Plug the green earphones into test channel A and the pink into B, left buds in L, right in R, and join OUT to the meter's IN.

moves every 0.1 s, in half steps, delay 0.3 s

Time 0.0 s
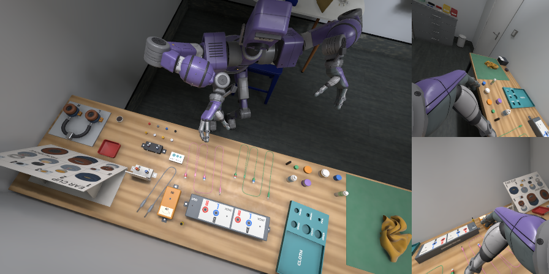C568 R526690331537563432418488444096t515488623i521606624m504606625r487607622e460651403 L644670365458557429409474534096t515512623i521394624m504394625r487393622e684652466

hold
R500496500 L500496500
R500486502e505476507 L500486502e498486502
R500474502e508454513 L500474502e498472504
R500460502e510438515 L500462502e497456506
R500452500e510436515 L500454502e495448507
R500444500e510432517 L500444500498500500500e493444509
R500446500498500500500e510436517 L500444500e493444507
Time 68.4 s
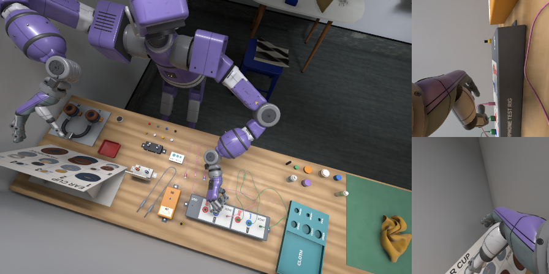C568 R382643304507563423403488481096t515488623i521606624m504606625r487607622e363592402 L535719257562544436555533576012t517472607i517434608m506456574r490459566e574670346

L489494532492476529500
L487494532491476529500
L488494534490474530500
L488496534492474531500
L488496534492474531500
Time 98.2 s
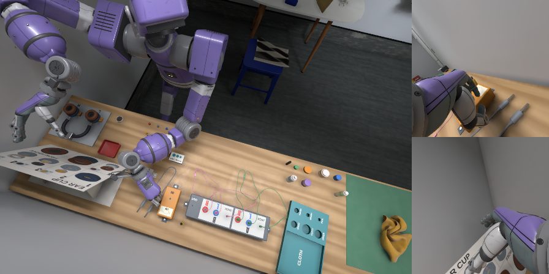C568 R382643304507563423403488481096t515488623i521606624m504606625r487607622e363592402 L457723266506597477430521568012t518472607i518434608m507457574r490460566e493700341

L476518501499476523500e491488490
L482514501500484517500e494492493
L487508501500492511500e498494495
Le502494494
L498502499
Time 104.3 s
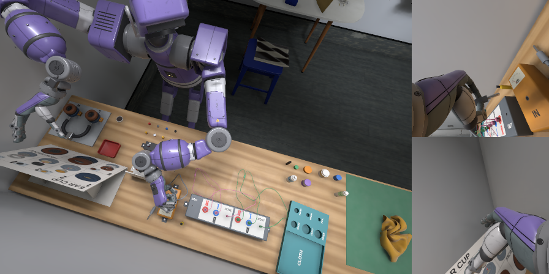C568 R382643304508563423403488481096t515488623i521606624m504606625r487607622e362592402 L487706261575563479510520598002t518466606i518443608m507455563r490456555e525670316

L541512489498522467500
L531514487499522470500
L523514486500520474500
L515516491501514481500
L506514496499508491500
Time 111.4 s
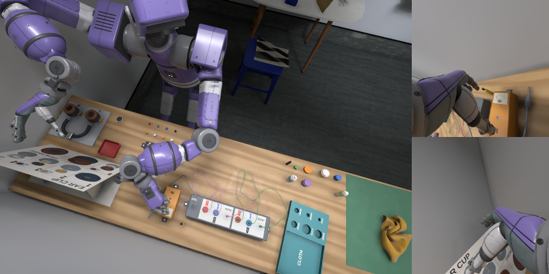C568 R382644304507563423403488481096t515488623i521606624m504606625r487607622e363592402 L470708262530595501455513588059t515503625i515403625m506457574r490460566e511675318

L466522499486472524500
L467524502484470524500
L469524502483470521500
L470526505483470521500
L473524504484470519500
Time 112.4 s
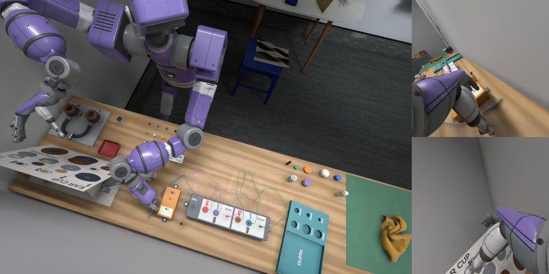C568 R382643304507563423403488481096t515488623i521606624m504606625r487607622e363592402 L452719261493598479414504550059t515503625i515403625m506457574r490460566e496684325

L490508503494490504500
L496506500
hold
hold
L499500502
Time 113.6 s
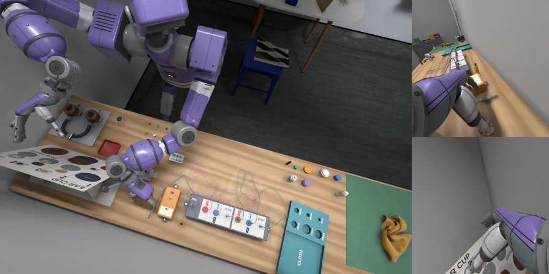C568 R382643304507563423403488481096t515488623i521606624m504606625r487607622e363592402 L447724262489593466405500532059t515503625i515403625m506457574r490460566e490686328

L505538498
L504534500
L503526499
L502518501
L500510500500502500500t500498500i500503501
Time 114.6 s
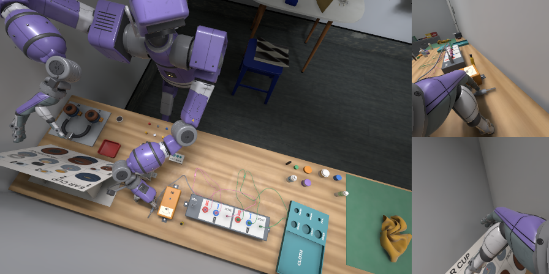C568 R382643304507563423403488481096t515488623i521606624m504606625r487607622e362592402 L448736260488593466406500533056t515502625i515405626m506457574r490460566e490687329

L501506498500504500500t500499500i500503500r500499500
L501506496t500488499i501513499m500500499r500500499
L501506496t500503499i500499496m500500501r500501501
L501508496500502500500t500502497i500498492
L501512496t499501492i499494492r500500501
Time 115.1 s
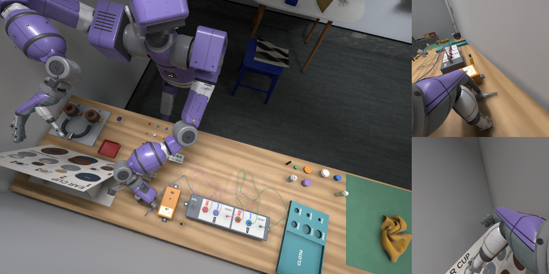C568 R382643304507563423403488481096t515488623i521606624m504606625r487607622e362592402 L448737260487593466406500535045t515495625i515413626m507457574r490459566e491688329

L500514496501502498500t499499492i499500492
L502514496501502498500t499498493i500503492
L501510496t499494491i500503494
L503510497498502499500t500492498i501505500m500500499r500500499
L503508497498502499500t500483496i501512498m500500497r500500497
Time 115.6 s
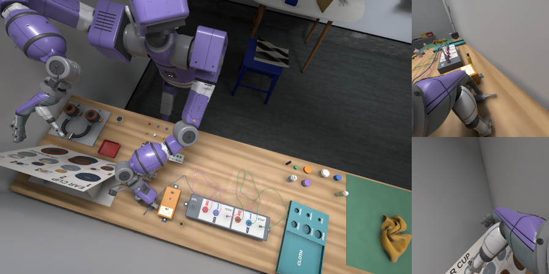C568 R383643304507563423403488481096t515488623i521606624m504606625r487607622e363592402 L448738259486593467407499537041t516493618i515417617m507457574r490460566e491688329

L505508498500502500500t501483496i502515495
L504508500500502500500t501479493i503518492m500500497r500500497
L503506499500504500500t502482488i503516489m500500497r500500497
Lt500508498i499491501m500500502r500500503
Lt500512500i498489503m500501503
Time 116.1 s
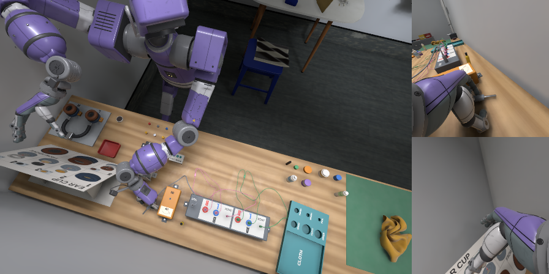C568 R383643304507563423403488481096t515488623i521606624m504606625r487607622e363592402 L449740258486593467408500539018t516476611i517431610m507457572r490460564e491688330

L502500501500502500500t500513502i498488504
L502502501t500502501i500501501m500499502
L504502500500502500500t500497500
L504502500500502500500
Li500502499
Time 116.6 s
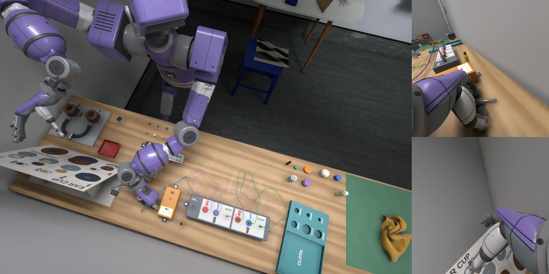C568 R382643304507563423403488481096t515488623i521606624m504606625r487607622e363592402 L449741258485593467409500541018t517477606i517430608m507457573r490460566e493689330

Lt500495499i501506498m500500498r500500498
Lt501491497i502509496m500500497r500500497
Lt501491497m500500497r500500497
Lt500503501i499495502m499500502r500500502
Li498492503m499500504
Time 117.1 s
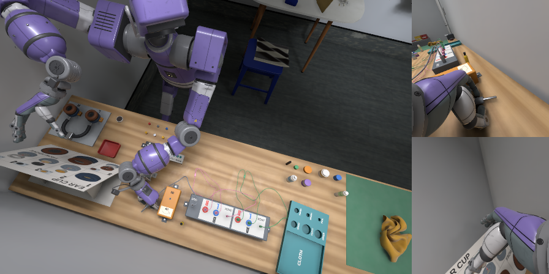C568 R382643304507563423403488481096t515488623i521606624m504606625r487607622e362592402 L450741258485593467410501543013t517473606i518435607m507456573r490460565e494689330

Lt499507503m500500502
Lt500502501m500500502
Li500499500
Lm500500502
L500498500503500499500m500500502
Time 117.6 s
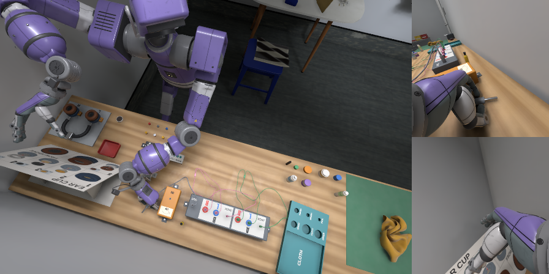C568 R382643304507563423403488481096t515488623i521606624m504606625r487607622e363592402 L450741258485593467410500543013t517472606i517434608m506456573r490460566e494689330

L502494501505500498500
L505492504508500497500
L508494507508500497500
L510498508507500499500m500500499
L510504506t500499500i500501501
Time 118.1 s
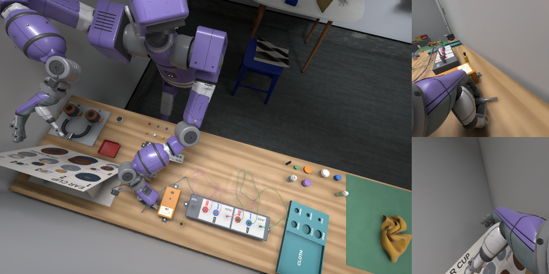C568 R382643304507563423403488481096t515488623i521606624m504606625r487607622e362592402 L450741259486594469410500543013t517473606i517433608m506457575r490460566e493689330

L509510504503498499500t500495500i500505500
L508512501
Lt500496500i500505500
L502504501t500498500i501505500
L502502501t500498500
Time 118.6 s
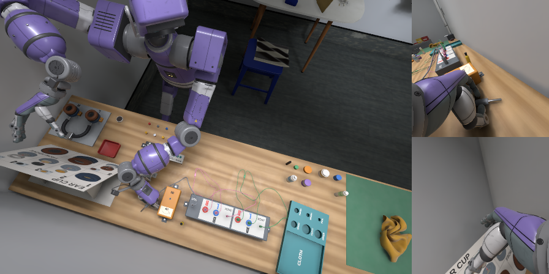C568 R382643304507563423403488481096t515488623i521606624m504606625r487607622e362592402 L451740260488596473410500543010t518471606i518437608m506457574r490460566e494689329

Lt500501499i500501499
Lt500497498i500503498m500500498r500500498
Lt501493496i501506496m500500497r500500497
Lm500500497
Lt501492497i502508497m500500497r500500497
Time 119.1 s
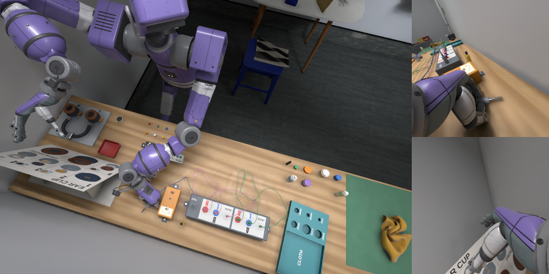C568 R383643304507563423403488481096t515488623i521606624m504606625r487607622e363592402 L452741261488596474409500542004t518468607i519442608m506457574r490460566e494689330

Lm500500497r500500497
Li501508497m500500497
Lt500492496m500500497r500500497
Lm500500497
Li501508496m500500497r500499497
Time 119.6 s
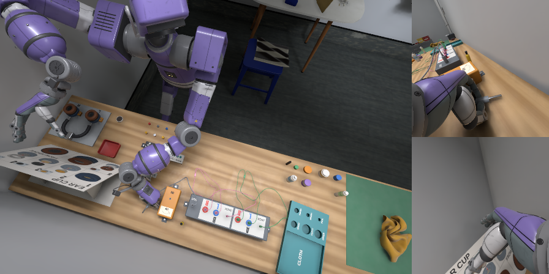C568 R382643304507563423403488481096t515488623i521606624m504606625r487607622e362592402 L452741261488596474409500542002t518467606i520443607m506457569r490460562e494689330

L498496499501502498500t501491495i502509495m500500497
L498490499503504497500m500499498r500499498
L497478497509512493500m500499498r500499499
L497466497518520488500t500491495m500499499r500499499
L497456497519528484500
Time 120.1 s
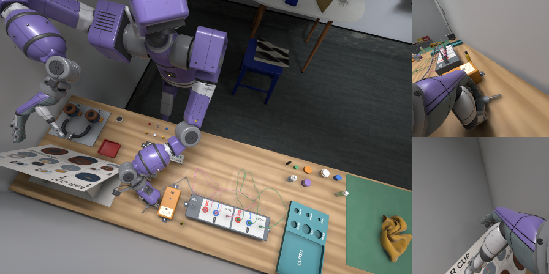C568 R382643304507563423403488481096t515488623i521606624m504606625r487607622e362592402 L452741261488596474409500542002t518466606i519443607m506456565r490459557e494689329

L499454497518534483500
L501454498515536484500e521474476
L500454500514536486500
L503452499512536486500
L502454501510538487500
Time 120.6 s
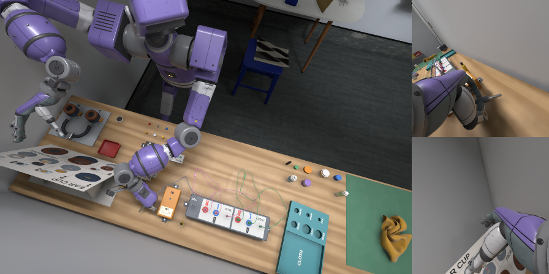C568 R382643304507563423403488481096t515488623i521606624m504606625r487607622e362592402 L451733260495599488420503559002t518466606i520443607m506455563r490458556e495685326

L504454501506538485500
L505456504506538485500
L507454503505538483500
L509456504505536483500
L509456506503534482500
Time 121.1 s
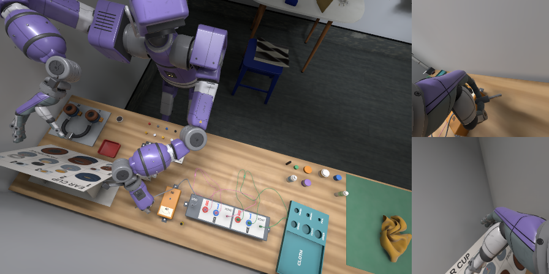C568 R382643304507563423403488481096t515488623i521606624m504606625r487607622e362592402 L452721261505600497444505582002t518466606i520443607m506455563r490458556e501679321

L510456506501534481500
L515458506500534478500
L517458507501534477500
L520460508500534474500e529472486
L522460509497532475500e534470486
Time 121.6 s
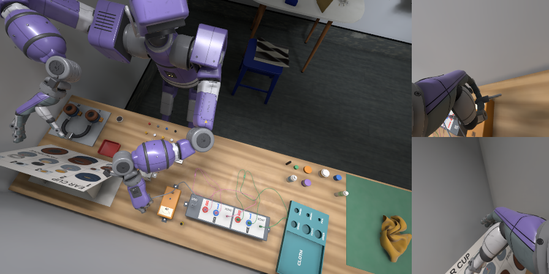C568 R382643304507563423403488481096t515488623i521606624m504606625r487607622e362592402 L455709262520598496474509596002t518466606i520443607m506455563r490458556e508675317

L525466508495530474500
L527468507496528473500
L532472506495528470500
L536478506493526469500
L542488504491524468500
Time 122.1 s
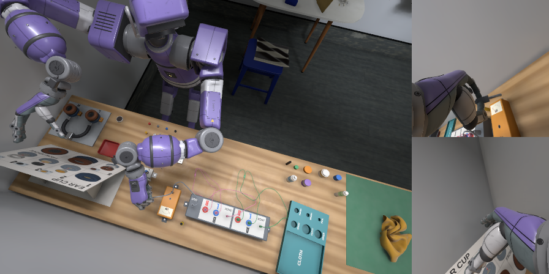C568 R382644304508563423403488481096t515488623i521606624m504606625r487607622e362592402 L461699264539591485506514599002t518466606i520443607m506455563r490458556e516668314

L543498500489522468500
L539512499487522467500
L534522496487520467500
L527534498488516465500
L518538499486516466500e507504503
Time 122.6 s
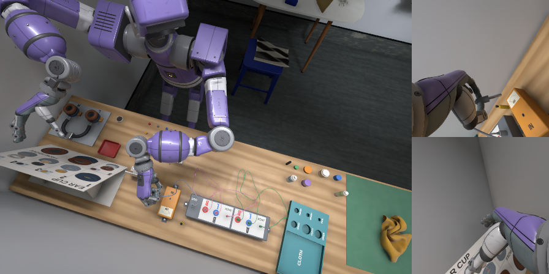C568 R382643304508563423403488481096t515488623i521606624m504606625r487607622e362592402 L471694264557576468532515594002t518466606i520443607m506455563r490458556e526664314

L510542502484516465500e497508503
L505540504483514467500e490512503
L500540506483512467500e484516502
L496532505484510470500
L496524505487508478500
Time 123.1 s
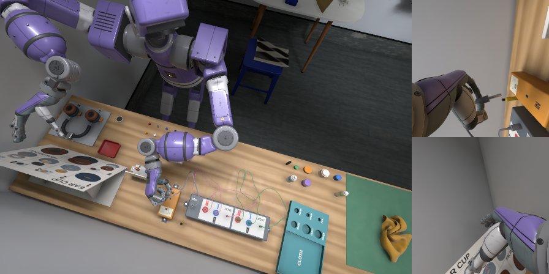C568 R382643304507563423403488481096t515488623i521606624m504606625r487607622e362592402 L478701263570551450551514585002t518466606i520443607m506455563r490458556e530665315

L499516504492504488500
L501510503496502494500
Lt501491495r500499499
hold
hold
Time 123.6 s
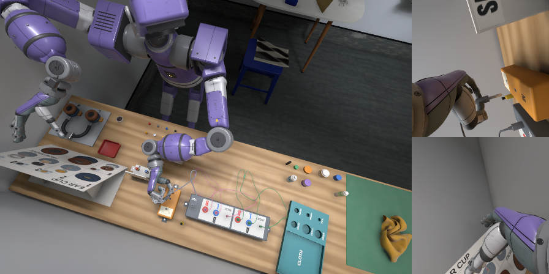C568 R382643304507563423403488481096t515488623i521606624m504606625r487607622e363592402 L478707264574528439560511579002t518466606i520443607m506455563r490458556e526669316

hold
L500500500
hold
hold
L500508500499500502500t501490495
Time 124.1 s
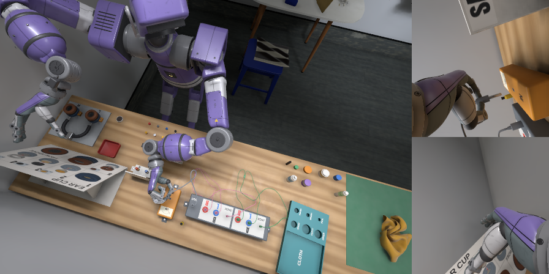C568 R382643304507563423403488481096t515488623i521606624m504606625r487607622e363592402 L478708264574527439561511579002t519466606i520443607m506455563r490457555e526669316

L502518501499500504500i501510495
L502526501499500504500
L500528500
L497526501499500502500
L497520501
L500516500
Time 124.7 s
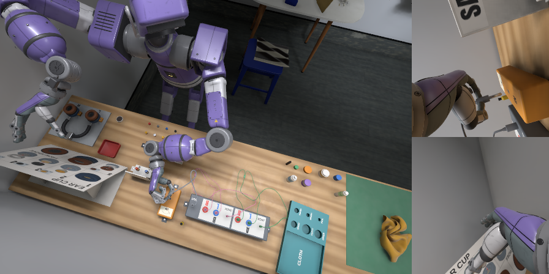C568 R382643304507563423403488481096t515488623i521606624m504606625r487607622e363592402 L478712264574528439560513579002t519466606i520443608m506455563r490457555e526671316

L500514500
L500512500
L500514500
L502512501
L502512501
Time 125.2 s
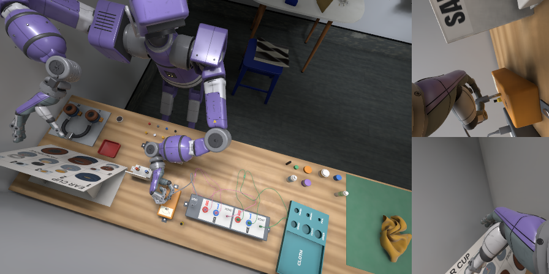C568 R382643304507563423403488481096t515488623i521606624m504606625r487607622e363592402 L477716264574528439560514579002t518466606i520443608m506455563r490457555e525674317

hold
hold
hold
hold
hold
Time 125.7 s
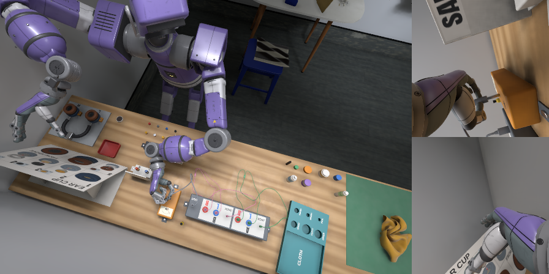C568 R382643304507563423403488481096t515488623i521606624m504606625r487607622e362592402 L477716264574528439560514579002t516466606i520443608m506455563r490457555e525674318

L500502500
L500496500500500500500t505490495
L502494501493500495500e493494497
L502496501488500493500
L500500500491500494500
L500506500
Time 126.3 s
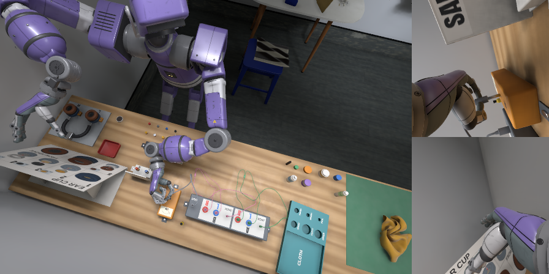C568 R382644304507563423403488481096t515488623i521606624m504606625r487607622e363592402 L477716264574528439560514579002t518466606i520443608m506455563r490457555e525674318

L500508500
L500512500
L499514502
L500516500
L502516501
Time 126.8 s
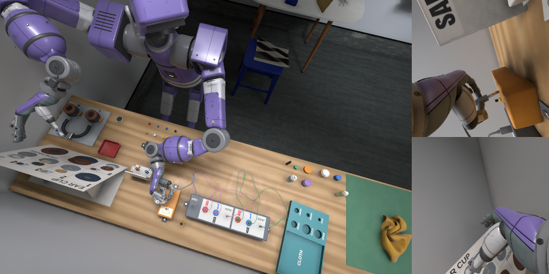C568 R382643304507563423403488481096t515488623i521606624m504606625r487607622e363592402 L478716264574523437561517578002t519466606i520443608m506455563r490457555e523674317

hold
hold
hold
hold
L500502500
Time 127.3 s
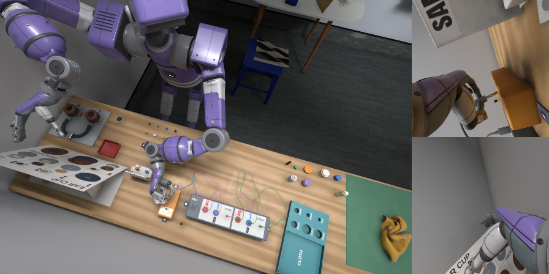C568 R382643304507563423403488481096t515488623i521606624m504606625r487607622e363592402 L477717264574523437561517578002t518466606i520443608m506455563r490457555e523675318

L500496500499500497500
L500494500494500489500
L500494500490500481500
L500496500488500476500
L500498500488500476500
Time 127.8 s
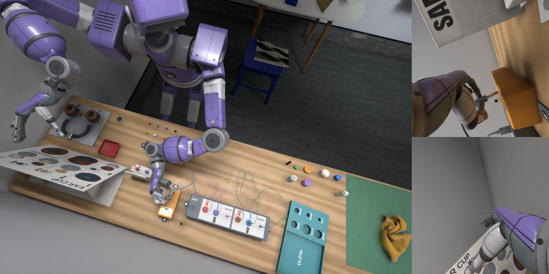C568 R382644304507563423403488481096t515488623i521606624m504606625r487607622e363592402 L477716264575522437561517578002t519466606i520443608m506455563r490457555e523675318

L500502500492500484500
L500506500t502491496i501510494
L500510500
L499512502
L499512502i499511493
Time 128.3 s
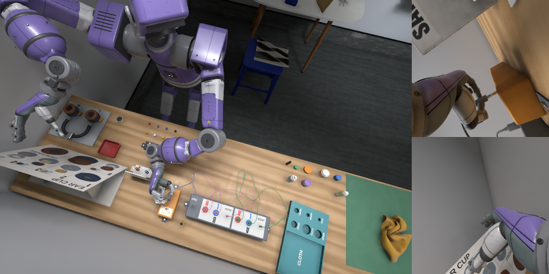C568 R382643304507563423403488481096t515488623i521606624m504606625r487607622e363592402 L478715264577503436563513576002t520466606i520443608m506455563r490457555e519676318

L500514500
hold
L503510499
Li502510494
hold
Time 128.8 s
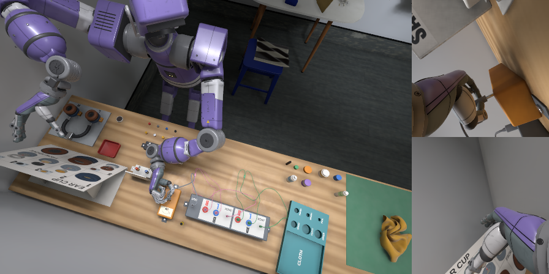C568 R382643304507563423403488481096t515488623i521606624m504606625r487607622e363592402 L477717264577503436563513576002t519466606i519443608m506455563r490457555e518677318

hold
L501502498
L500496500502500501500e500490496
L500492500510500502500
L501492498520500504500
L501494498526500506500
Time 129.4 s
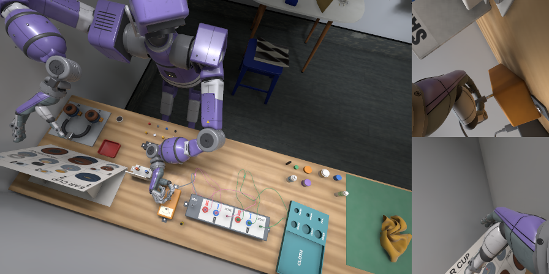C568 R382643304507563423403488481096t515488623i521606624m504606625r487607622e363592402 L477717264577503436563513576002t519466606i519443608m506455563r490457555e519677318

L501496498526500506500
L501500498517500505500
L501506498
L500510500
L500512500
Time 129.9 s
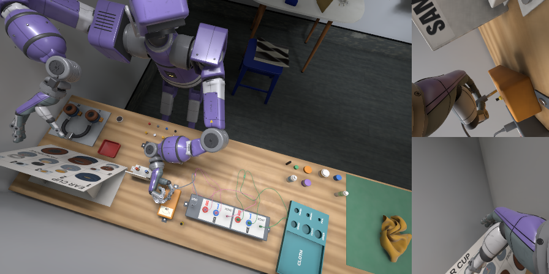C568 R382643304507563423403488481096t515488623i521606624m504606625r487607622e363592402 L477716264576516437563503577002t521466606i519443608m506455563r490457555e522673317

L501514503
L502514501t500491496
L500514500
hold
L502512501
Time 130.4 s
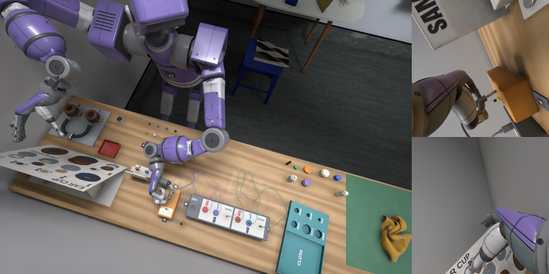C568 R382643304507563423403488481096t515488623i521606624m504606625r487607622e363592402 L477717264576519438563502578002t520466606i518443608m506455563r490457555e522673317

hold
hold
hold
hold
L500500500
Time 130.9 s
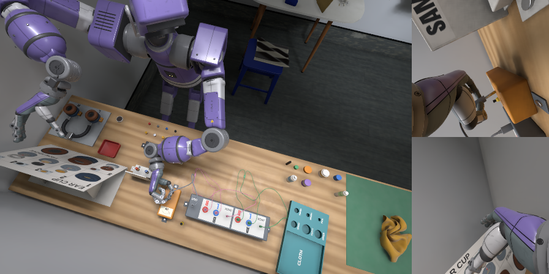C568 R382643304507563423403488481096t515488623i521606624m504606625r487607622e362592402 L477717264576519438563502578002t518466606i518443608m506455563r490457555e522674317

L498492499500500500500
L498482499
L500476500
L502476501e503484493
L500480500
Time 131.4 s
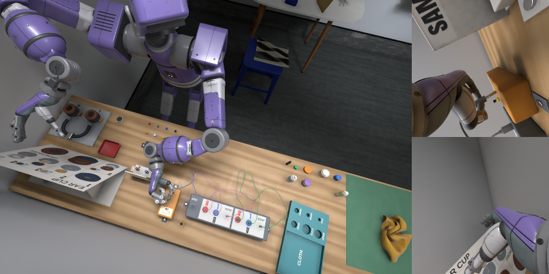C568 R382644304507563423403488481096t515488623i521606624m504606625r487607622e363592402 L477717264576519438563502578002t519466606i519443608m506455563r490457555e523673317

L498486499
L500492500
hold
hold
hold
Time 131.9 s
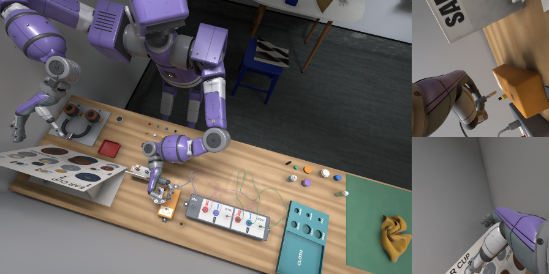C568 R382643304507563423403488481096t515488623i521606624m504606625r487607622e363592402 L477712264576519438563502577002t519466606i519443608m506455563r490457555e523670316

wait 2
L500506500503500497500
L500512500507500494500
L500516500509500493500
L500516500509500493500
L500512500507500492500
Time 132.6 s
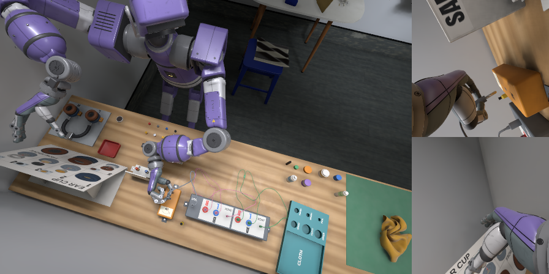C568 R382643304507563423403488481096t515488623i521606624m504606625r487607622e363592402 L477712264576519438563500578002t519466606i519443608m506455563r490457555e524670316

L500508500505500493500
L500506500503500497500
Li502511493
hold
hold
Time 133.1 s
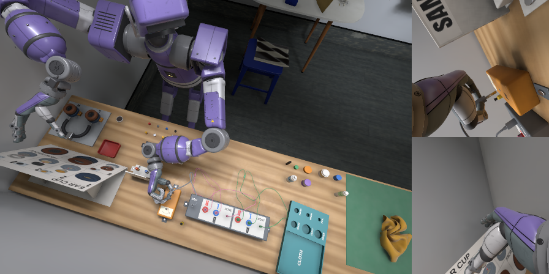C568 R382643304507563423403488481096t515488623i521606624m504606625r487607622e363592402 L477715264577518439563492577002t519466606i519443608m506455563r490457555e522671316

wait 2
L500504500
L500508500
L500512500
L500510500
L500510500t500491496
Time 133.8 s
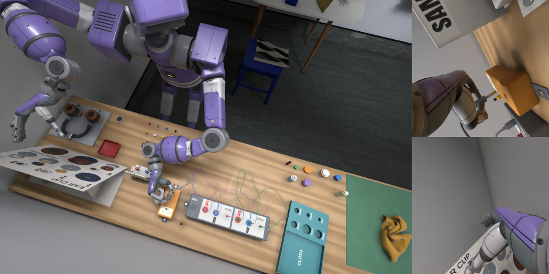C568 R382643304507563423403488481096t515488623i521606624m504606625r487607622e363592402 L477715264577518439563491577002t519466606i519443608m506455563r490457555e522671316

L500508500
L500508500
hold
hold
hold
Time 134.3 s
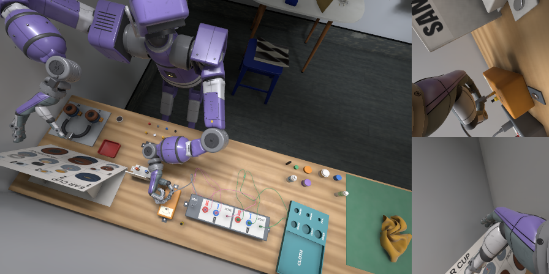C568 R382643304507563423403488481096t515488623i521606624m504606625r487607622e363592402 L477718264577518439563491577002t519466606i519443608m506455563r490457555e522673317

hold
L502508501497500503500t501485493i503516489r500500501
L501516503493500506500t502480489i505520485
L501520503t502480488i505520484
L501522503t503478487i505522483
L502524501
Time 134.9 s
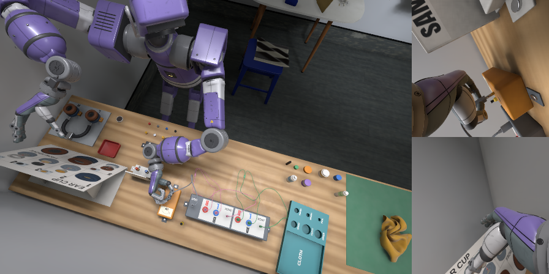C568 R382643304507563423403488481096t515488623i521606624m504606625r487607622e363592402 L477719264577519439563492577002t519466606i519443608m506455563r490457555e522673317

L500524500
L501524503e490506503
L501526503
L502524501
L501522503
